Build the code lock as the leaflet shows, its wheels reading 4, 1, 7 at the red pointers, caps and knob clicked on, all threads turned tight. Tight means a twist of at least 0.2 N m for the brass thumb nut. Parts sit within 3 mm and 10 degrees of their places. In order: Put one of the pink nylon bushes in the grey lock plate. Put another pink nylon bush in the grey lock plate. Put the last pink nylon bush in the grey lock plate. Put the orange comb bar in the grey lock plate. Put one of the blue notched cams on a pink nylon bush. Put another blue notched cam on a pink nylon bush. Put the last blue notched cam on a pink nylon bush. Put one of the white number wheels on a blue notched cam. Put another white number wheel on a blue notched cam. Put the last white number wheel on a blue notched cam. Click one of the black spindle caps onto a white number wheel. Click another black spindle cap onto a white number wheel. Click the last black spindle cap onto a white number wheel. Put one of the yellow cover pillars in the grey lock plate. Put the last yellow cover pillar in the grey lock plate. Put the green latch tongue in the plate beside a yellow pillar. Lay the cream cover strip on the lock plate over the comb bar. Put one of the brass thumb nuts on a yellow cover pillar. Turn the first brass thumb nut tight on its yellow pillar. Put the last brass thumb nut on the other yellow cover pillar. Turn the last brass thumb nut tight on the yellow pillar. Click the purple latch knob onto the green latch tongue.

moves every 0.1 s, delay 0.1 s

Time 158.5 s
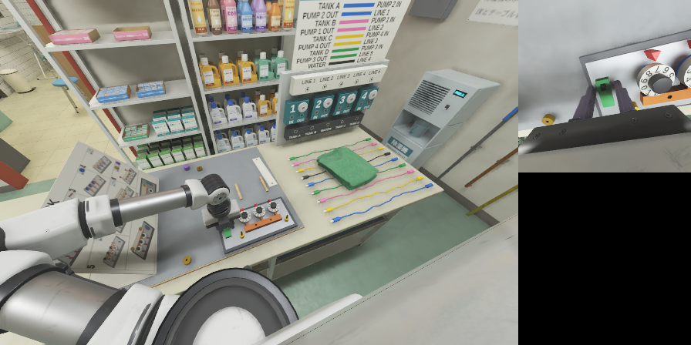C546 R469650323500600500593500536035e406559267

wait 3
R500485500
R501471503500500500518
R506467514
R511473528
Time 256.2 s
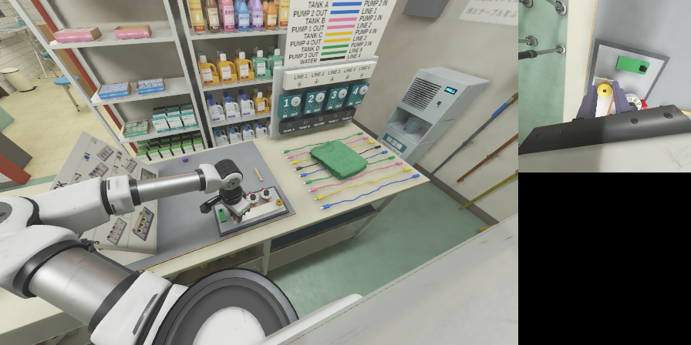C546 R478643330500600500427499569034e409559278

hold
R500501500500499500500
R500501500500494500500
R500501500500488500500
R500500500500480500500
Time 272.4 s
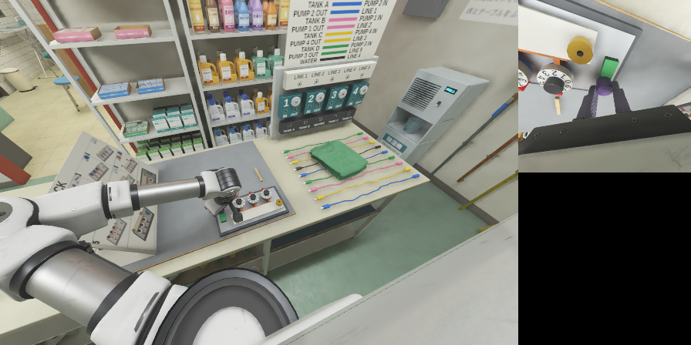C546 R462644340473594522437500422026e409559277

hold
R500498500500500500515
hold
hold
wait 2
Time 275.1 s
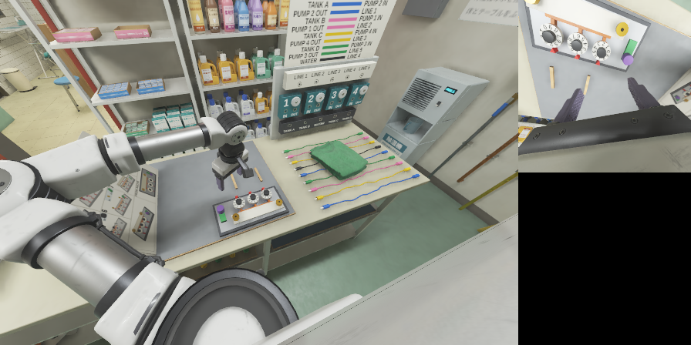C546 R474617351486598511437500422080e415549286

done
